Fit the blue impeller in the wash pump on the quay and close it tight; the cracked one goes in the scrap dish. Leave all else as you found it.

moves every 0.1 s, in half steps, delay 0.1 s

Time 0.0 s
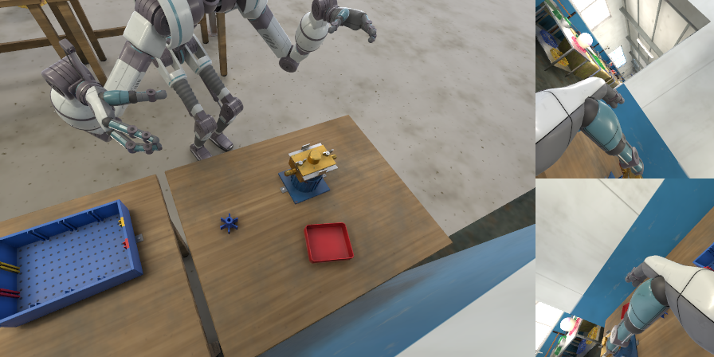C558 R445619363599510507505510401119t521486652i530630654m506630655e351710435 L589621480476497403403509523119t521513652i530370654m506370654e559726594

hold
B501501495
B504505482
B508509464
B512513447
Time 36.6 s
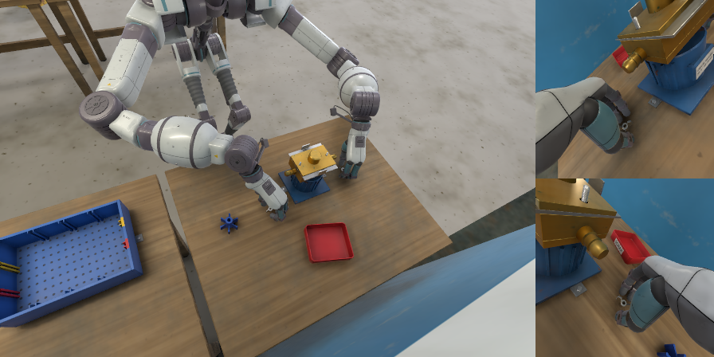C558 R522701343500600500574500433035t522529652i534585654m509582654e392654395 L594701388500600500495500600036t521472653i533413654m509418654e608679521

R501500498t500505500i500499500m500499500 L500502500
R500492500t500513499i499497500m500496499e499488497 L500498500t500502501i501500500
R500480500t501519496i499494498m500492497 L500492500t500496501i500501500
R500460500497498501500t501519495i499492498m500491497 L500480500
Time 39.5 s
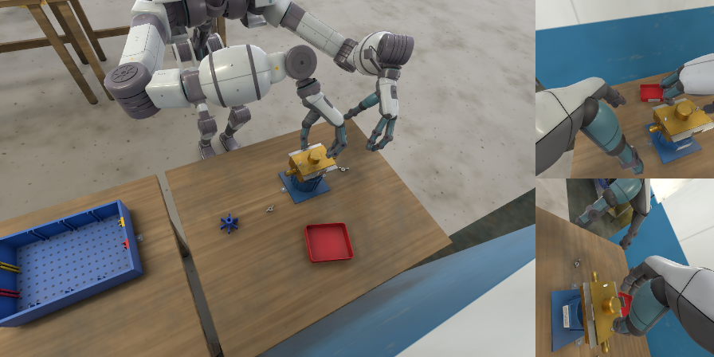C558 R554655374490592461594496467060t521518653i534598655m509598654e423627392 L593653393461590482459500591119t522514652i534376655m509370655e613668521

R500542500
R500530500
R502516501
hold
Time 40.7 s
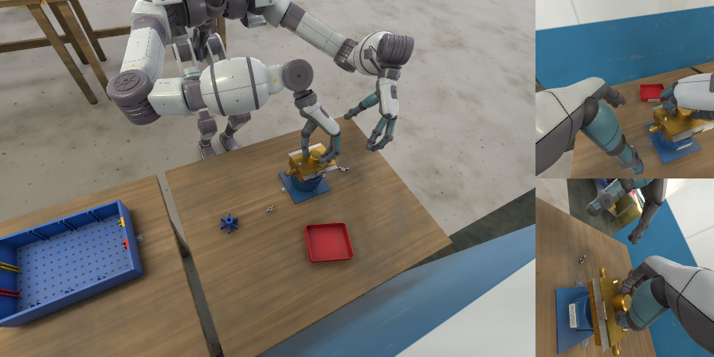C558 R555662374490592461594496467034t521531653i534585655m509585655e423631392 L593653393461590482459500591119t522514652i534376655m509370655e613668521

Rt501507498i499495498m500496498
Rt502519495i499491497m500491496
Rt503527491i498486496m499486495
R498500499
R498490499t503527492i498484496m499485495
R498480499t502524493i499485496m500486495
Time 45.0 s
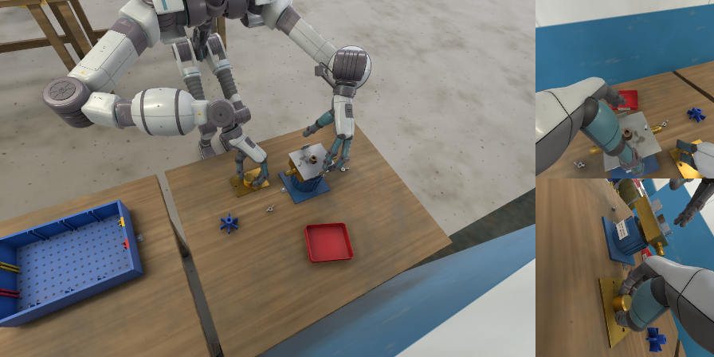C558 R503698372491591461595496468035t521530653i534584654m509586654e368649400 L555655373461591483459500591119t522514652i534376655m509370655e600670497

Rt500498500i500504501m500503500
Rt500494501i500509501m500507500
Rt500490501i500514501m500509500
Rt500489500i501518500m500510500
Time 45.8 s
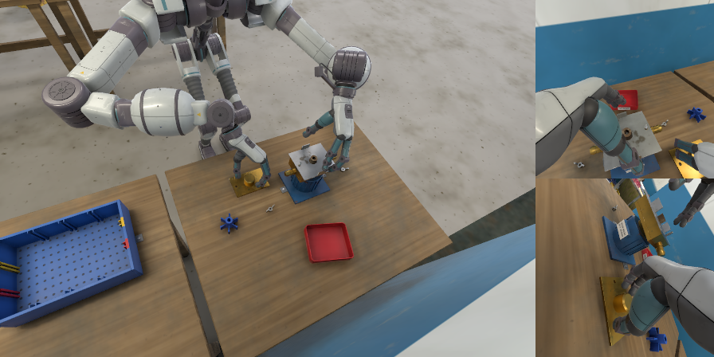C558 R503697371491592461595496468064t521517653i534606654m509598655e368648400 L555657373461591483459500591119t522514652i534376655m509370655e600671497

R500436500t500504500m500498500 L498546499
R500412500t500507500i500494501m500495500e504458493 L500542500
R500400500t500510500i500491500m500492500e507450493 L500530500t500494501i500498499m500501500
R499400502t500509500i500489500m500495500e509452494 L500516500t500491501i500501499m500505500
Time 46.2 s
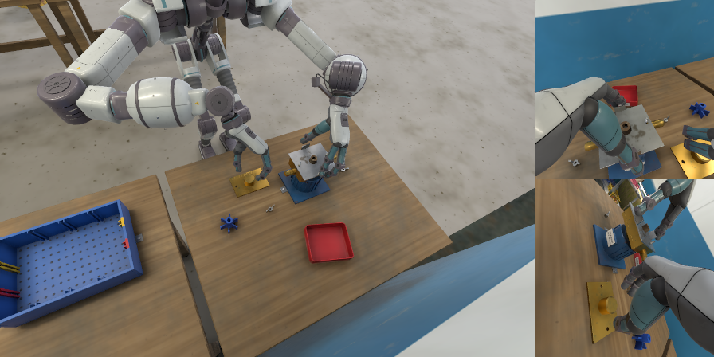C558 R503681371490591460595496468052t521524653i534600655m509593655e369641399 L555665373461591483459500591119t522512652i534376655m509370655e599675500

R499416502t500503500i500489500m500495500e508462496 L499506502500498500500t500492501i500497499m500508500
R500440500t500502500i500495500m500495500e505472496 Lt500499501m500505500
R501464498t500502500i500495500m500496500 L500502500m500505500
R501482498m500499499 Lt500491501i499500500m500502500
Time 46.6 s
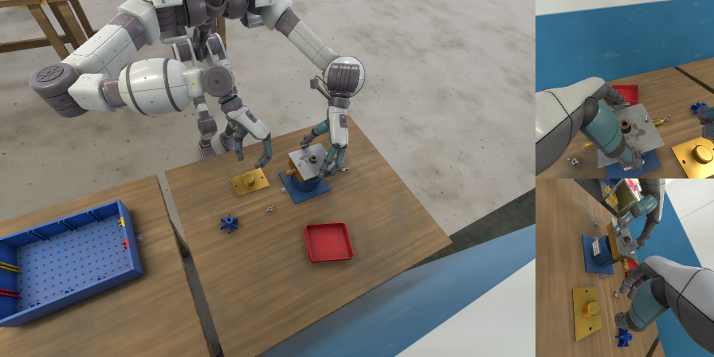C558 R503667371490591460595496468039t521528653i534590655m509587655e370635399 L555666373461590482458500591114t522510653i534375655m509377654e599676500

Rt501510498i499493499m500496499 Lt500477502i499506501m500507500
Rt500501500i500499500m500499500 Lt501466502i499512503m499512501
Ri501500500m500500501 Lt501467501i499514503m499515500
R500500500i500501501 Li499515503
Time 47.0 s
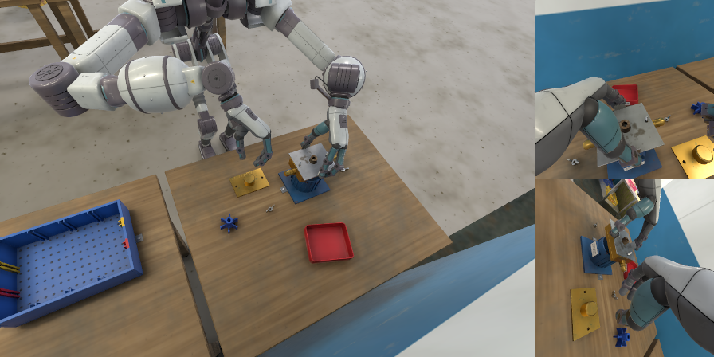C558 R503667371490591460595497468033t521532653i534586655m509585654e370635398 L555666373462591482458500591107t521504654i533375655m509377655e599676500

R500496500500498500500t500498500m500501500 Lt501469501
R500488500 Lm500516500
R500472500501496498500i500500499 L500490500
R504460501503494499500 L500482500t501470501i500513503m500515500
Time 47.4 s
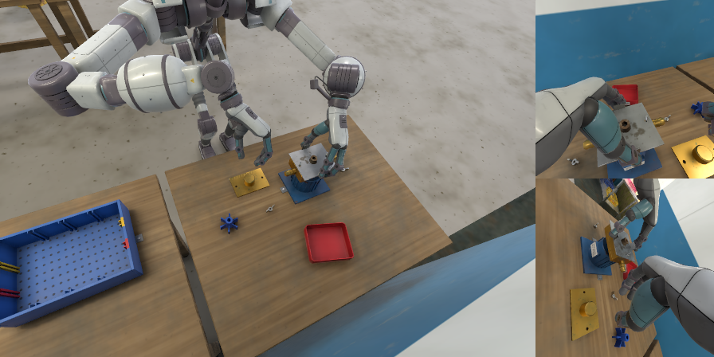C558 R503664371491591460595496470036t521530653i533586655m509586654e370634398 L555666373462591482458500591107t521504653i533376655m509377654e599676500

R514448500503490499500 L500468500
R528442502503488499500 L502460501t500471501
R548448503504484498500e539476488 L507454504e507468493
R565464503504484498500e556478484 L516452508
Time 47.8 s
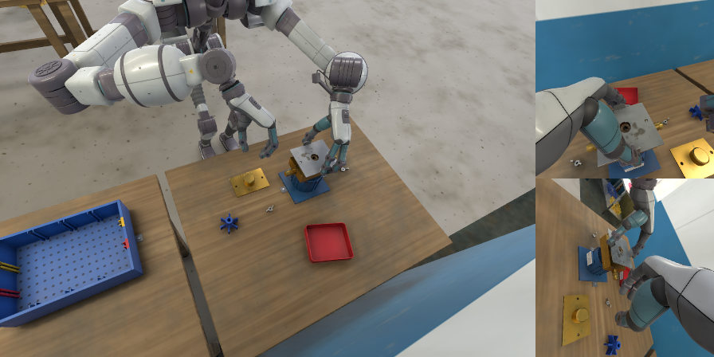C558 R508653371495592462597496478036t521530653i534586654m509586654e375629397 L555659373461591482458500591107t521503653i534375655m509377654e600672498

R579486504503486499500 L546464521
R584500503501486498500 L574484533
R586508504501486498500 L595496541
R586506504502488497500 L598496544
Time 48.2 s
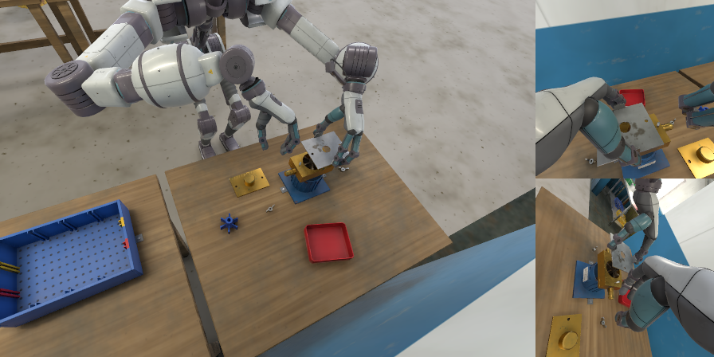C558 R525652372499593463599496488036t521530653i534586654m509586654e389629393 L568654379461591482458500591107t521503653i534375655m509377654e605669505

R584508503502488497500e570502489 L596496544
R582508504502488497500 L591496544
R579508504501488498500 L581496537e526492548
R574504504501488498500 L568496531e521488540
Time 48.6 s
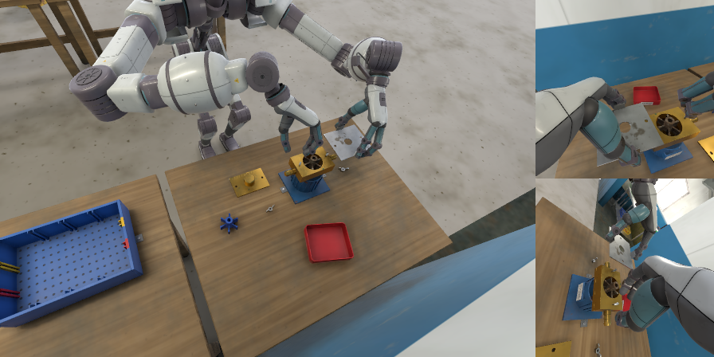C558 R542654373503594465600495496036t521530653i534586654m509586654e404630391 L587654387461590482458500591107t521503653i534375655m509377654e610669516

R561506502501490498500 L546496521
R547504502501492498500 L527498513
R531502501 L511498505
R519500501 Lt502471501i499514503
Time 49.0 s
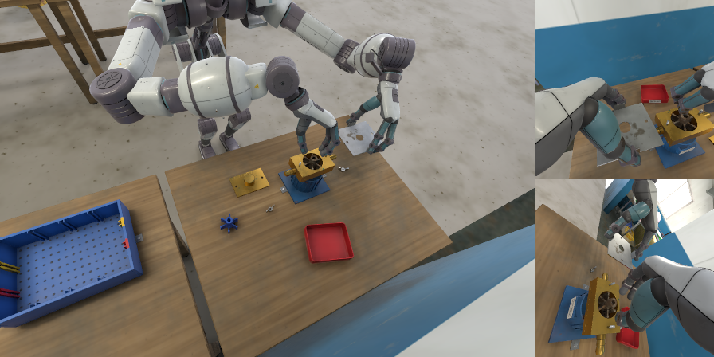C558 R553654373505594466600495501036t521530653i534586654m509586654e412630391 L594654390461590482458500591107t521503653i534375655m509377654e612668519

hold
R502500501
Lt502472502
hold
R500502500t500502500i500499500m500499500 Lt502474502i499513503m500514501
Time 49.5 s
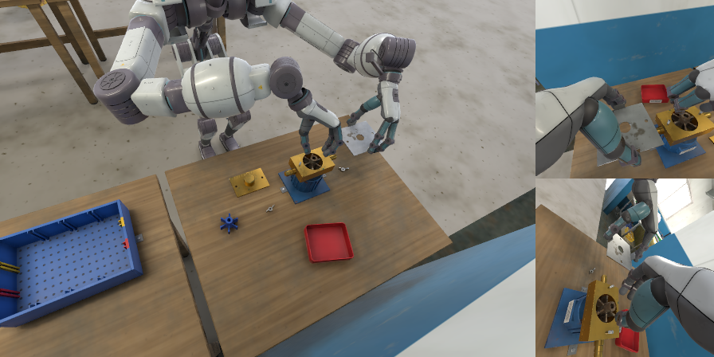C558 R554655373506594466600494501036t521530653i534586654m509586654e415630391 L594654390461590482458500591107t521504653i534375655m509377654e612668520

R500508500i500500501 Lt502472502
R500514500500498500500t501508499i500497500m500496499 Lt502471501i499514503m499515500
R500526500t500501500i500498500m500499500 Lt502470501i499515503m499516500
R500534500t500499500
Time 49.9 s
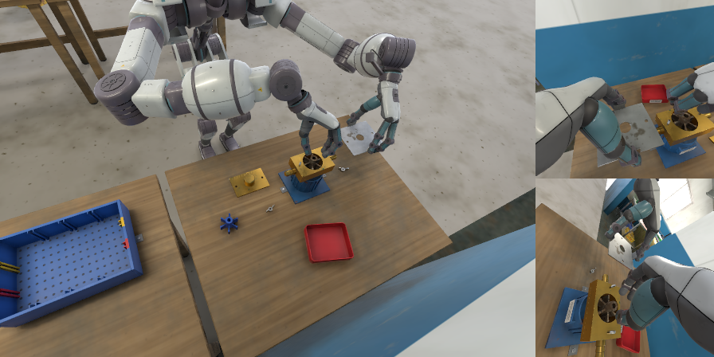C558 R554657373506594466600494502028t522535653i534584655m509583654e415632391 L594654390461590482458500591107t522504653i533375655m508377655e612668520

R500538500
R500536500e497512501 Lm500515500
R500528500 Lt501472502i500514503
R499520502
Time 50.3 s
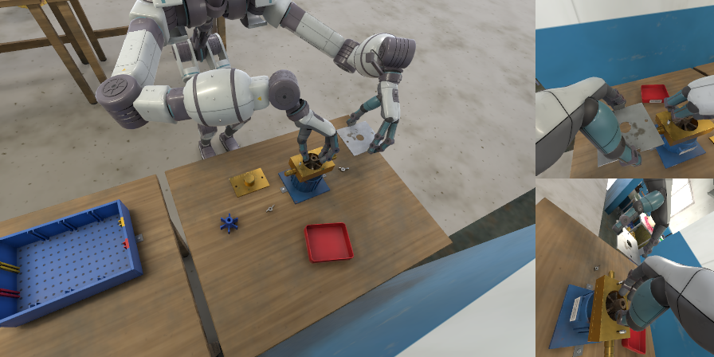C558 R554665373506594466600494502031t521532653i534584655m509584654e414635391 L594653390461590482458500591107t522504653i533376655m509377655e612668520

R499512502
hold
Lt501470501
Rt500502500i501497500m500497500
Rt500504500i501496500m500496500
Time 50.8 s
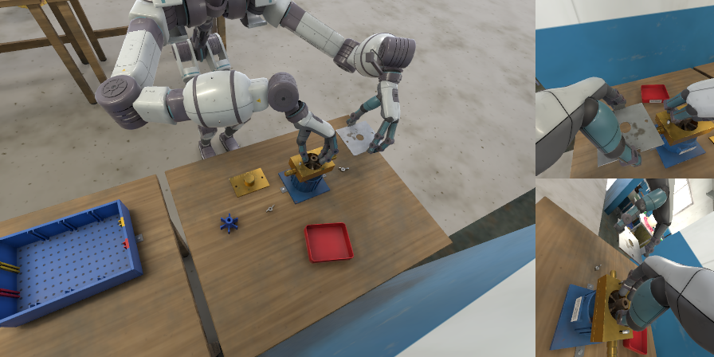C558 R554665374507594466600493502031t521532653i533583654m509584654e413636391 L594654390461590482458500591107t522504653i533375655m509377655e612668520

Ri500496500m500495500
Rt500503500i500496500m500496500
Rt500503500i500496500m500495500
Rt500503500i500496500m500495500
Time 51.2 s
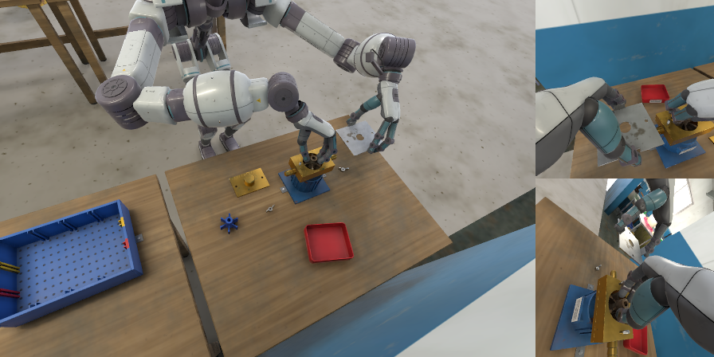C558 R554665374507594466600493502021t522537653i534578654m509577654e413636391 L594653390461590482458500591107t522503653i533375655m509377655e612668520

Rt500499500i500496500m500495500 Lt500471501
Ri500496500m500495500
Ri500496500m500499500
Ri500496500m500501500
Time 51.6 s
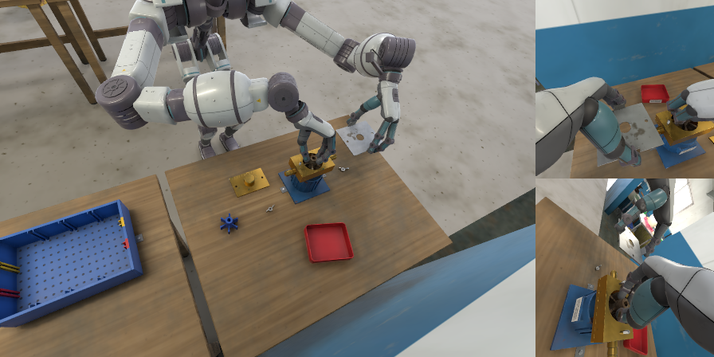C558 R555665374507594466600494502017t521536653i534574654m509573655e413636391 L594653390461590482458500591107t521504653i533375655m509377655e612668520

Rt500505499i500499500m500497499 Lt500473502
Rt501516496i499494498m499491497
Rt503526491i498489495m499487494
Rt503528490i497487494m499486493 Lt501470501
R498504499t503528490i497486495m499486493
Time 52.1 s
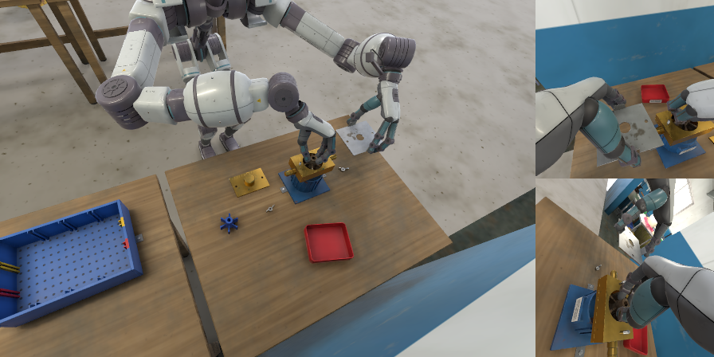C558 R555665374507594466600494502012t521539652i534572654m509572654e413636391 L594653390461590482458500591107t520504653i534376655m509377655e612668520

R498500499
R498496499
R499492497
R498484499 Lt502472502i499514503
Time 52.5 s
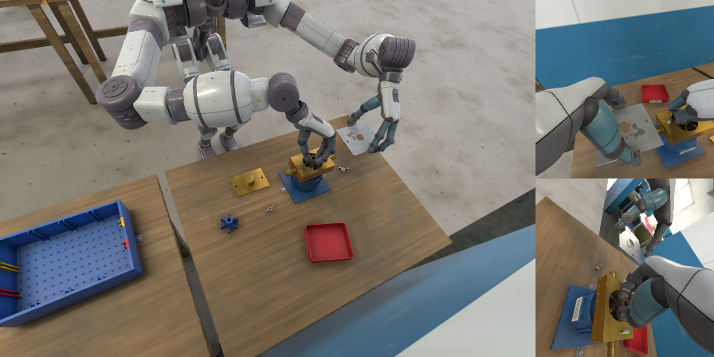C558 R554665374506594466600494502012t521540652i533572654m509571654e414636391 L594654390461590482458500591107t520504653i534376655m509377655e612668520

R498476499
R498468499
R498462499
R498458499 Lt502470501i499515503
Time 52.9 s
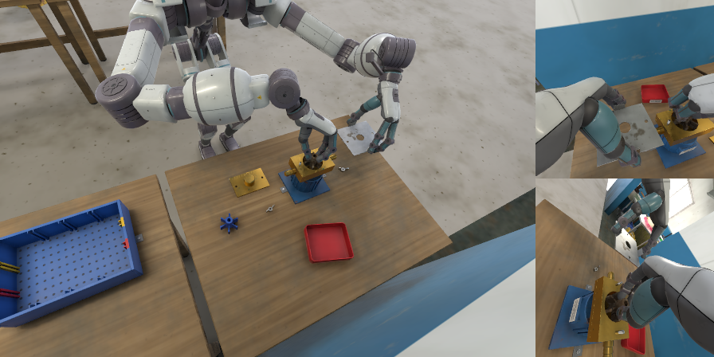C558 R554662374506594467600494502012t521540652i533572654m509571654e414634391 L594654390461590482458500591107t521504653i533376655m509377655e612668520

R498454499
R497456501e507472500
R499466502e504476501
R502478501e504484501
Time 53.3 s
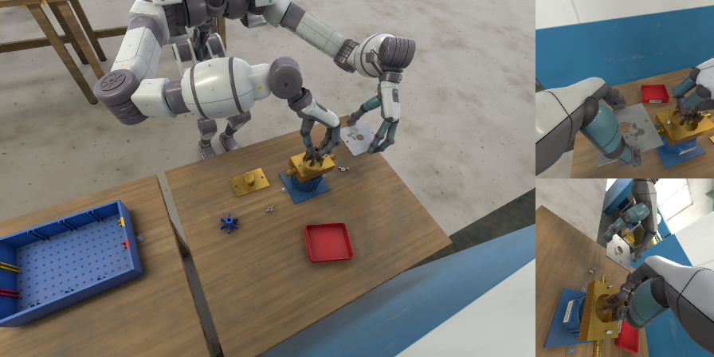C558 R554652373506594466600494502012t521540652i533572654m508571654e415629391 L594654390461591482458500591107t521504653i533376655m508377655e612668520

Lt502472502i499514503
hold
hold
hold
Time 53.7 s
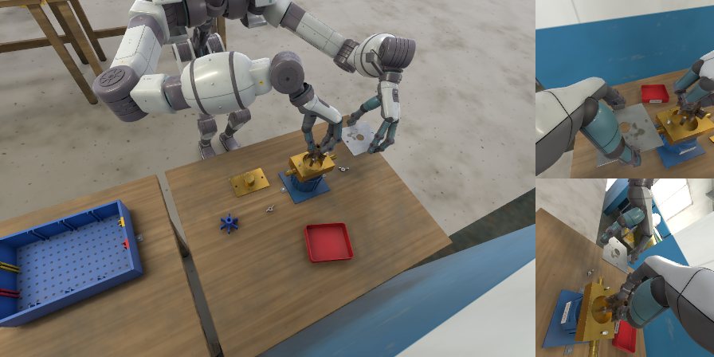C558 R554650373506594466600494502012t521540652i533572654m508571654e415628391 L594654390461590482458500591107t521504653i533376655m508377655e612668520

R501500491 Lt502470501i499515503
R504500479500502500500
R510504456500504500500
R516506436500504500500
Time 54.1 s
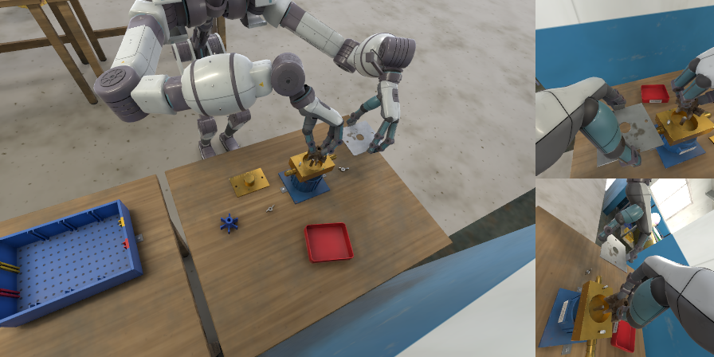C558 R555651369506594466600494501012t521540652i533572654m508571654e417628391 L594653390461591482458500591107t521504653i533376655m508377655e612668520

R521508413500504500500e532502502
R525508401500506500500e541498503 Lt501472502i499514503
R526508392498506499500e550500504
R527508393498506499500e556498506 Lt501473502m501514500
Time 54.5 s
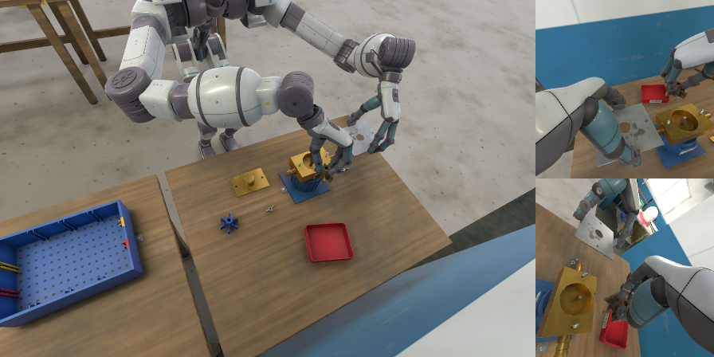C558 R560653350504594467600495498012t521540652i533572654m508571654e425629392 L594654390461591482458500591107t521504653i533376655m508377655e612668520

R529508392498506499500t502527490m499487494e563498510 Lt501471501i499515503m501515500
R527510393498506499500e570498513
R526520395498508499500e575500516
R524536403497508501500e575506521
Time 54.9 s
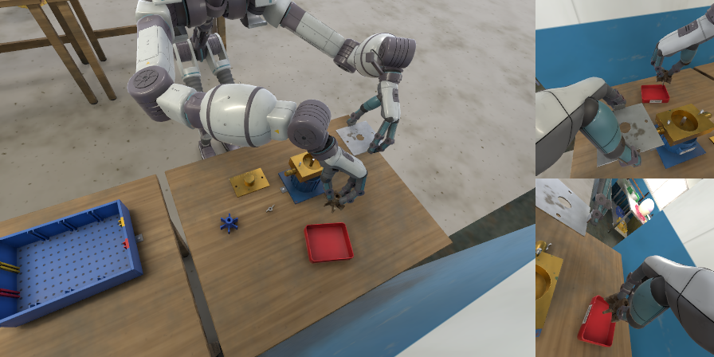C558 R566655328503594467600494493012t521540652i533572654m508571654e440628395 L594654390461591482458500591107t521504653i533376655m509377655e612668520

R520564422496508499500e561522517
R516584443496508499500e544534513 Lt501473502i499514503
R507604468497508501500e517548507
R503606485498508499500e499552502
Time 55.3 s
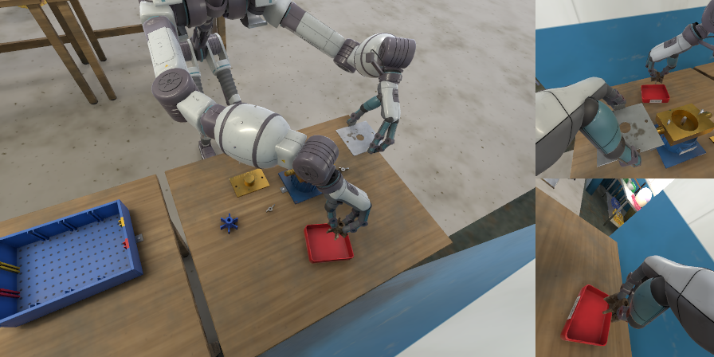C558 R569671316501594467599495488012t521540652i533572654m508571654e451634398 L594654390461591482458500591107t521504653i533376655m509377655e612668520

R499598497498506499500
R500582500498504499500 Lt501470501i499515503m500515500
R501560503
R500546500
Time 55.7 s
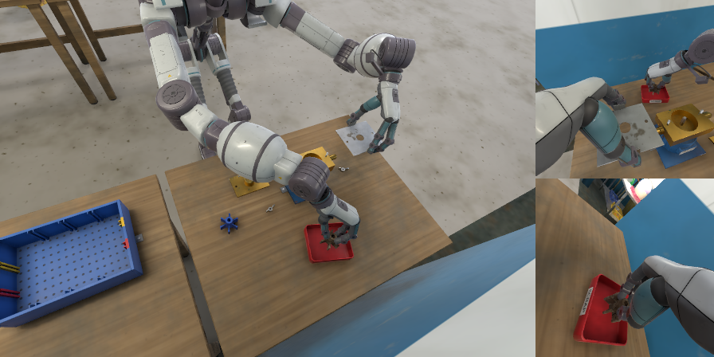C558 R569689315500594466599494485012t521540652i533572654m508571654e449643398 L594654390461591482458500591107t521504653i533376656m509377655e612668520

R500530500
R499524502 Lt501472502
R499514502
Lt501473502i499514503m500514500
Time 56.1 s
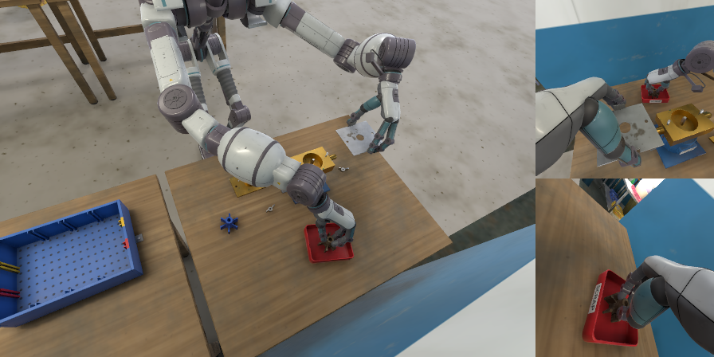C558 R569693315501594466599494485012t521540652i533572654m508571654e449646398 L594654390461590482458500591107t521504653i533376656m509377655e612668520

Lt501471502m500515500
hold
Rt501520494i499489496m500490496
Rt500507499i500496499m500496499
Rt500499500i500501500m500501500
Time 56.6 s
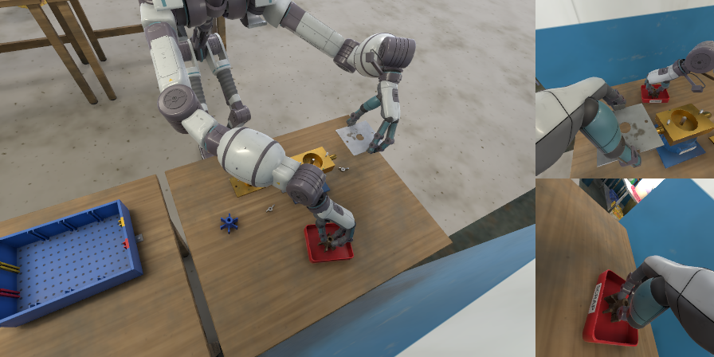C558 R569693315501594466599494485012t521539652i533572654m508571654e449646398 L594653390461590482458500591107t521504653i533376655m509377655e612668520

R500506500
Rt500500499i499501500
Rt500500499i500502500m500501499
Rt500498499i500504500m500503499
Rt501494500i500511500m500510499
Rt501493501i500513501m500512500
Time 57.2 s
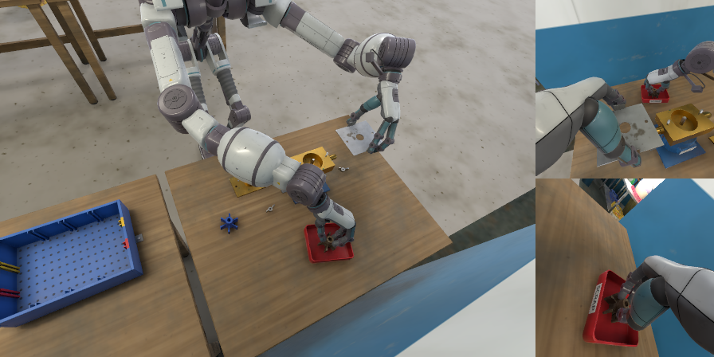C558 R569693315501594466599494485018t520536652i533574653m508575654e449646398 L594653390461590482458500591107t521504653i533376655m509377655e612668520

Rt501496501i501512501m501507501
R500500500t500498501i501510501m501503501
R500490500t500500501i501508501
R500476500
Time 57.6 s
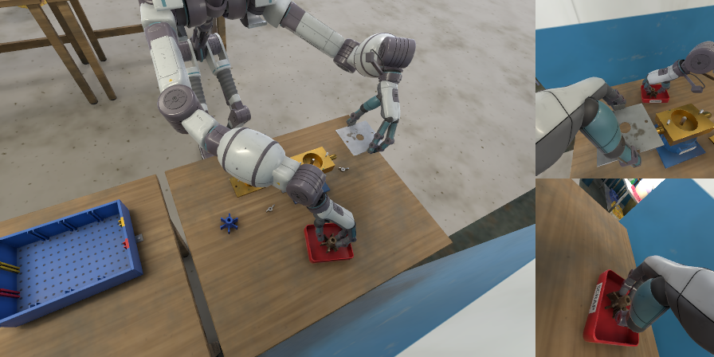C558 R569694315501594466599494485035t521530653i533586654m509585654e449646398 L594653390461590482458500591107t521504653i533376655m509377655e612668520

R500454500t500501500i500499500e497470498
R492440502i500495500
R460444507500498500500i500495500 Lt502471501i499515503
R425460512500496500500i500496500
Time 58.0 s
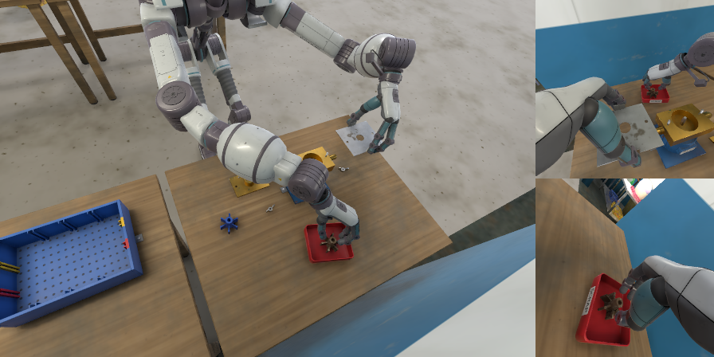C558 R568684315501594466599494485035t521531653i534588655m509585654e445641396 L594654390461590482458500591107t521504653i533376655m509377655e612668520

R395484514500494500500
R382498518500494500500e363512479
R379508520502492501500e362514488
R380506521503492499500e369512495 Lt502473502i499514503
